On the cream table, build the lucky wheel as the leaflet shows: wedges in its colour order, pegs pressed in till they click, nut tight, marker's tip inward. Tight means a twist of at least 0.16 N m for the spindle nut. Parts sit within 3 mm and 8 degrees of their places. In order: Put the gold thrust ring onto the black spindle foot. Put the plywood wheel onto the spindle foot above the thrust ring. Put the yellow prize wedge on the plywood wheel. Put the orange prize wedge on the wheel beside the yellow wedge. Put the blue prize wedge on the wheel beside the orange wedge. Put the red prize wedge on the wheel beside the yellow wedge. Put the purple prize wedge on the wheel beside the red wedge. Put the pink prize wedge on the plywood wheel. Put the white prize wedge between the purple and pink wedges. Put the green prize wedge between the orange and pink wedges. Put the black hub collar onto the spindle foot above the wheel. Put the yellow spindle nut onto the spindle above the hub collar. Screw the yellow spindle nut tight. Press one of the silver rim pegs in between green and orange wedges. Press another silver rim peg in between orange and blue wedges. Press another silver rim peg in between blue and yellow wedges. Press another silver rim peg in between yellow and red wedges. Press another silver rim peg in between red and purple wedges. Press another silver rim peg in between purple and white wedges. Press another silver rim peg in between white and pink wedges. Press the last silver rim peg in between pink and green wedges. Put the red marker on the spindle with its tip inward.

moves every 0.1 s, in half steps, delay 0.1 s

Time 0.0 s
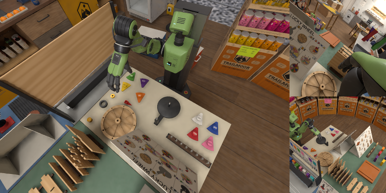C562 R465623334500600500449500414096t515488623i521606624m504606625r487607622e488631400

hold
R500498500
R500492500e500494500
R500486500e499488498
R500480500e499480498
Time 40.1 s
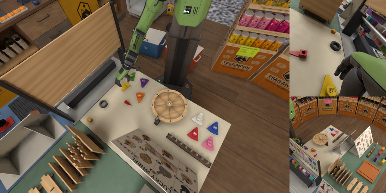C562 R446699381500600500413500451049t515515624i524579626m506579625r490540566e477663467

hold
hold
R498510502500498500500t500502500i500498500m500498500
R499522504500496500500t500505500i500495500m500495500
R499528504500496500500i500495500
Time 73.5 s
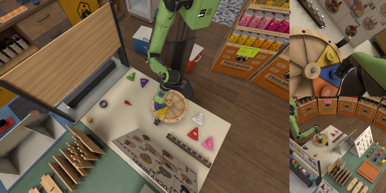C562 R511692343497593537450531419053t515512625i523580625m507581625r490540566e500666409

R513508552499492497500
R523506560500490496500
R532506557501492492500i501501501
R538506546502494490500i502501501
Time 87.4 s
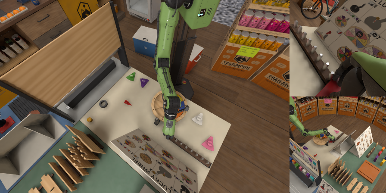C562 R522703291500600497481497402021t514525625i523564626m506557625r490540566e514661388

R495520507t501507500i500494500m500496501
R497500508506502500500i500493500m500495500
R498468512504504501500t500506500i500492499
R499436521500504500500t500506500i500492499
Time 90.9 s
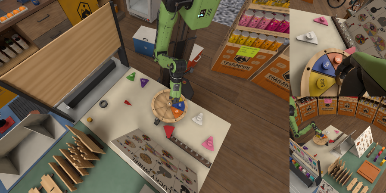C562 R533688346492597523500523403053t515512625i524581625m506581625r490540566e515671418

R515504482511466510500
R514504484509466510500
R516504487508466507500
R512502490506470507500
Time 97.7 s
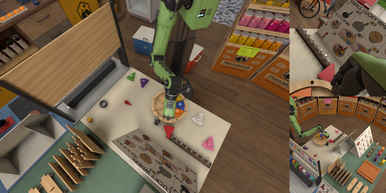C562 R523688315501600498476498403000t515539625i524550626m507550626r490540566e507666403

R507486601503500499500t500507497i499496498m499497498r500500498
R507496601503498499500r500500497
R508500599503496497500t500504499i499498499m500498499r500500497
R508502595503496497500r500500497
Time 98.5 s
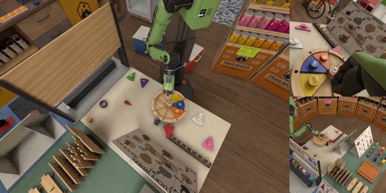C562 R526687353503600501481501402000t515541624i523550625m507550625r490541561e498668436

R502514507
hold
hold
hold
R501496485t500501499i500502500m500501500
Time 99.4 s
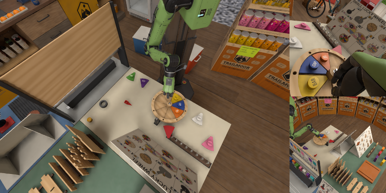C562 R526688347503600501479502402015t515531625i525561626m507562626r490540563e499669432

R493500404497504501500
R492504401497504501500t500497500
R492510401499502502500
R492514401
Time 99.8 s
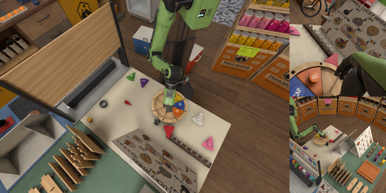C562 R524689326502600500476501403048t515515624i524579625m506579625r490540566e504669414

R491520403497500501500
R490524405497498501500
R491524409
R492522423499498502500
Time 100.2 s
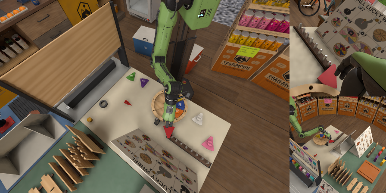C562 R522693305501600501476501403049t515515624i524579625m506579625r490540566e509665398

R492520440
R494520464497498501500
R497520484
R497512497
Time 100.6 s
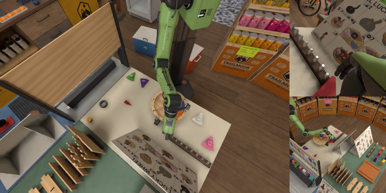C562 R521697292500600501477501403049t515515624i524579625m506579625r490540566e513660387

R498504499
R499502502500500500500
hold
R500502500t500505500i500496500m500496500
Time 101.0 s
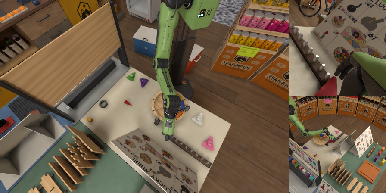C562 R521699291500600500478500403049t515515624i524579625m506579625r490540566e513660387

R504510500500498500500t500506500i500495500m500495500
R508518501500496500500i500495500m500495500
R508526501500496500500t500504500i500495500m500495500
R504530501500496500500t500504500i500495500m500495500
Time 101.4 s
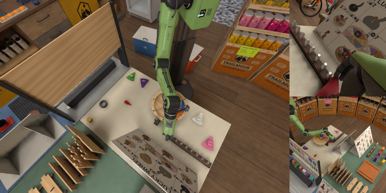C562 R522701291500600500479500402040t515520624i524574626m506574625r490540566e513660388

R502526501i500495500m500495500
R501534503502498501500t500505500i500495500m500496500
Ri500495500m500496500
Rt501506500i501495500m500496501
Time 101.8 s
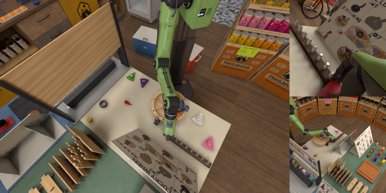C562 R522703291500600498481498402034t514520625i523570625m506568625r490540566e514660387

R500536506t501507500i501495500m500496501
Ri501495500m500496501
Rt500508499i500494499m500495500
Rt500508499i500493499m500495500
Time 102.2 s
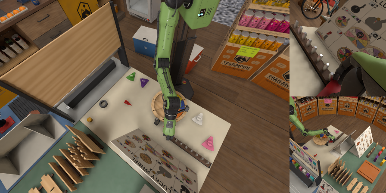C562 R522703290500600497481497402028t515522625i523568626m506563625r490540566e514660387

Rm500495500
R499534508m500495500
R499520508t500507500m500495501
R500502511506502500500i500493500m500495500
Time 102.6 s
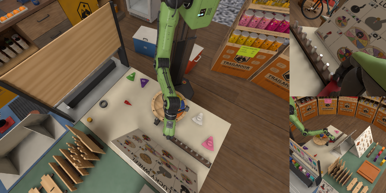C562 R522703290500600497481497402021t515526624i523566626m506557625r490540566e514660387

R501468513t500506500m500495500
R500436523500504500500t500506500i500502500
R501436554498504499500t500506500
R503460584501504498500t500506500
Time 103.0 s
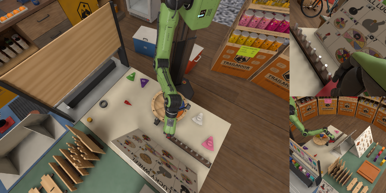C562 R523696293500600499479499402007t515533625i523561626m506551625r490540566e513661389

R505472596501504498500t500506500
R505476596501504498500t500506500
R506478598503504497500t500503499i500497499m500499499
R506478598503504497500t501508497i500494499m500496498r500500498
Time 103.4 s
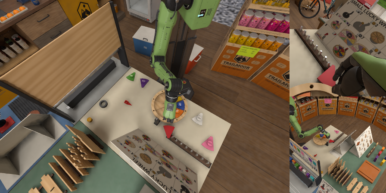C562 R523688312501600499476499403002t515540625i524564626m506551626r490540566e507666403

R506486600t501512495i499492498m499494497r500500497
R506494600503500497500t501510496i499495499r500500497
R506500600503498497500t500501499i500501500m500498499r500500497
R507502596503498497500t499499500r500500497
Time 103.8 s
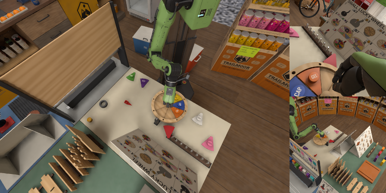C562 R525685334503600500474500403000t516545623i523557624m506550625r490540563e502669419

R505506583503496497500
R504512563503496497500r500501498
R505518538r500501499
R504520518503498499500t499500501i500498501m500501500r500500506
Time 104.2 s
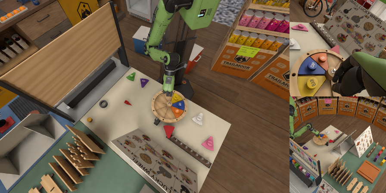C562 R526687353505600501477503403000t516543623i523559624m506550625r490541560e497668437

R502514507
Ri500497501
Ri500495500
Ri500494500
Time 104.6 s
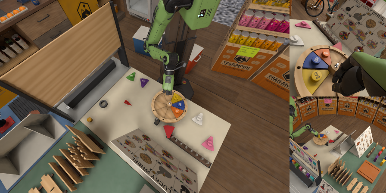C562 R526689354506600502478503403000t516543624i523558626m506551625r490540566e497668439

R501500498t499494500i500501500m500506500
R500494487500502500500t499485500i501510499m500515500
R500490470498504499500t499478500i500518500m500522500
R500494442496506499500t499474500i500521500m500524500
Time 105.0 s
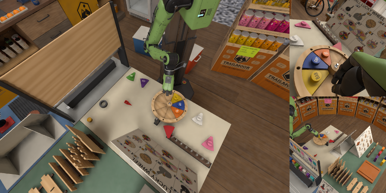C562 R526688353506600502477503403005t516537624i524557625m507558625r490540566e498668437

R498498418496510499500t500473500i500526500m500525500
R497500405496510499500t500473500i500528500m500526500
R496502401494510498500i500519500
R496504401494508498500i500510499
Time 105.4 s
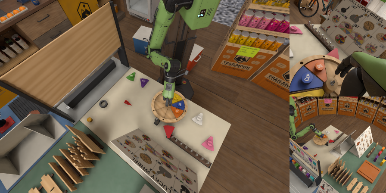C562 R526688337507600500471502404071t515504625i524590626m507590626r490540566e502669423

R494506400494506498500
R494510400494506498500
R494516400495504496500
R494522402497504497500
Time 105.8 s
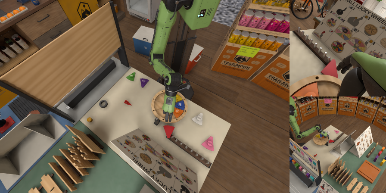C562 R525689315509600496466499406090t515494625i524599625m507599625r490541566e507667407

R494524406497502497500
R495526421494500498500
R496528441496500499500
R495528466
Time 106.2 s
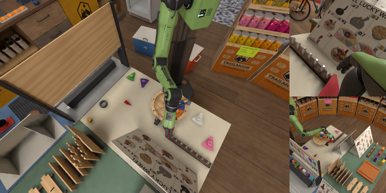C562 R524695295511599494465498406090t515494625i524600625m507599625r490541566e512663392

R496524488498500499500
R496514499
hold
hold
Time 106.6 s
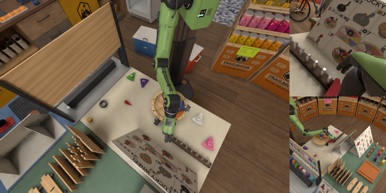C562 R524699291512599493465498406090t515494625i524600625m507599625r490541566e513661389

R500500500
R500502500
R501514503
R501524503
R500526504498500499500
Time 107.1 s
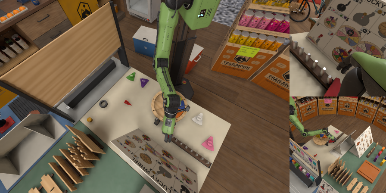C562 R523701291512599493465498406090t515494625i524600625m507599625r490541566e513662390

R500524504498500499500
R502520505
R502518505501500498500
R502516505
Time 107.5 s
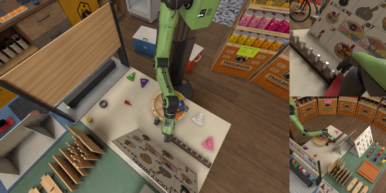C562 R524706292513599493465497406090t515494625i524600625m507599625r490541566e513662391

R501512503
R501506503
Rt500498499
hold
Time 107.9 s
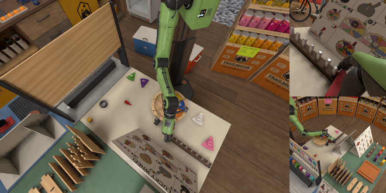C562 R524708292513599493465498406089t515495625i524600625m507599625r490541566e513663392

Rt499497499
Rt499502499i500495500m500496500
Rt499504499i500494500m500495500
Rt499504500i500495500m500495500
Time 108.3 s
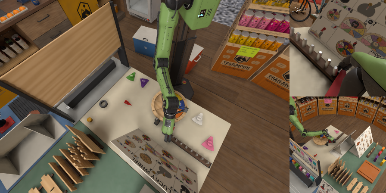C562 R524708292513599493465498406086t516497625i524598625m507598625r490541566e513663392

Rm500499500
Rt499505501i500496501m500498500r500500498
Rt500508501i499495501m500497500r500500497
Rr500500497
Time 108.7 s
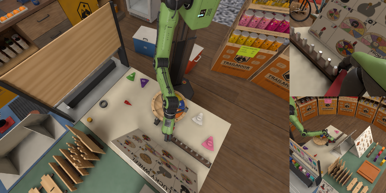C562 R524708292513599493465498406077t515502625i524595625m507594625r490541566e513663392

Rt500505500i500494500m500497500r500500497
Rt500503499r500500497
Rt500503499i500494500m500497500r500500497
R500492500t500504500i499492501m500496500r500500497
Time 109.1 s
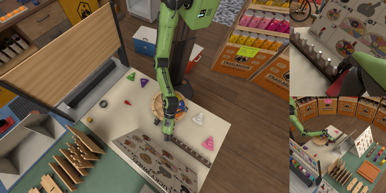C562 R524708292513599493465498406068t516509625i524593625m506591625r490541561e513663392

R500484500498502499500t499502500i499494501m500497500r500501497
R500480500t499500500i500495500m500498500
R500480500500502500500t499493499i501501499m500502500r500499506
R499482497m500502500r500498507
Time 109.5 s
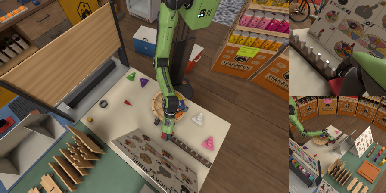C562 R524706292513599492464497407062t515511625i523587626m506588625r490541558e513663392

R497484497r500499506
Ri500501500r500500503
hold
hold
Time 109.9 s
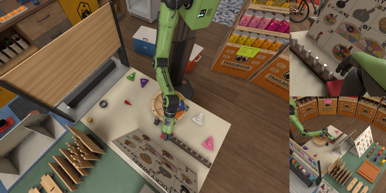C562 R523703292513599492464497407071t515504624i524590625m506590625r490540565e512662391

R500482500500502500500
R500466500
R500464500500502500500
R502472501500502500500
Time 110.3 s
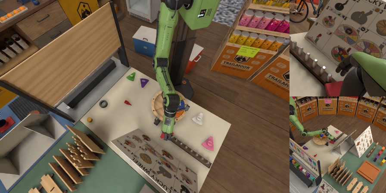C562 R523699292513599492463497407071t515504624i524590625m506590625r490540566e512662391

R500482500
hold
hold
hold
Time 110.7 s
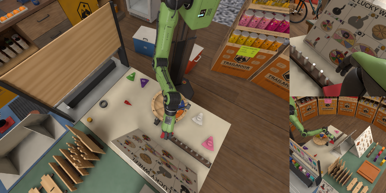C562 R523695292513599492462497408071t515504624i524590625m506590625r490540566e512662390

B500500505
B500500518
R503500499 B500500536
R505500498 B500500552
